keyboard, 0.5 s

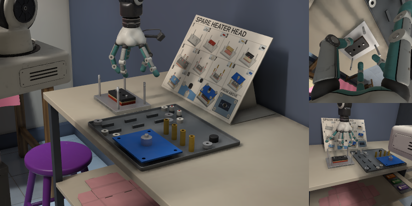R -73 515 1661, 0 100 0, -87 0 -49, 69, tips 0 -42 147, 108 -35 133, 25 34 146, -25 35 146, -111 -36 131. Base. Camera 645, 0 36 93, 100 -1 0

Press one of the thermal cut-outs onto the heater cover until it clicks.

> d31 s17 x21 thumb 0 12 0 index 3 0 -2 middle -7 -10 0 ring 7 -10 0
